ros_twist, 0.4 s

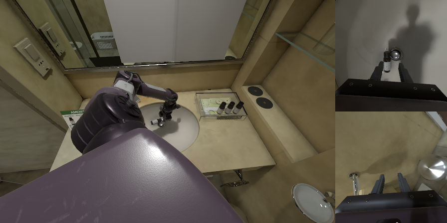R 297 -256 887, 77 -28 -58, -61 -4 -79, 36. L 361 545 706, -9 32 -94, -21 -93 -29, 40. Base. Head 57 52. Camera 94 65 1496, 33 51 -79, 84 -55 0

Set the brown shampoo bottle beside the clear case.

right_twist: {linear: {x: 0.000, y: 0.000, z: 0.000}, angular: {x: 0.00, y: 0.00, z: 0.00}}
right_gripper: {position: 0.036}
left_twist: {linear: {x: -0.069, y: 0.057, z: -0.073}, angular: {x: 0.31, y: 0.27, z: 0.29}}
left_gripper: {position: 0.040}
cmd_vel: {linear: {x: 0.000, y: 0.000}, angular: {z: 0.000}}
head: {pan: 0.00, tilt: 0.00}
